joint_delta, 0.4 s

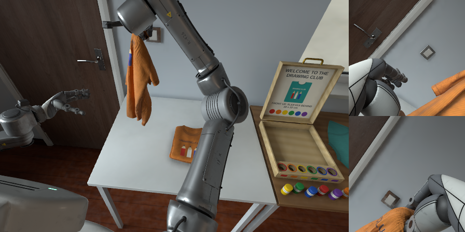R joints 100 39 -34 79 -135 89 -140, 721 -24 583, 50 7 -87, 86 11 50, 0, tips 17 40 136, 27 54 136, 8 57 137, -11 52 132. L joints 29 85 -39 131 -5 -17 172, 580 204 343, 29 -94 -17, -96 -29 0, 104, tips 9 10 133, 25 -112 135, 6 -113 135, -11 -113 131. Torso joints 633. Base. Camera 25 -223 863, 71 7 -70, 13 -99 4

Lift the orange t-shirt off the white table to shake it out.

Rt505536484i493480491m498487493r500500500 L500500500500500500500500 B500500500
